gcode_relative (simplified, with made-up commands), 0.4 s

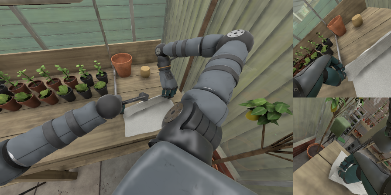R 179 -442 63, 0 0 -100, -80 60 0, 0, tips 16 43 122, 20 58 125, 4 57 125, -13 53 122, -28 54 109. L 325 -217 64, 0 0 -100, -80 60 0, 0, tips 17 -43 122, 22 -57 125, 4 -57 124, -12 -53 122, -28 -55 109. Camera 94 -70 467, 33 -55 -77, -85 -52 0

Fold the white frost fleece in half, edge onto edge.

T1 G91 G1 X-18.3 Y18.5 Z-7.4
T2 G91 G1 X-17.4 Y17.3 Z-8.4
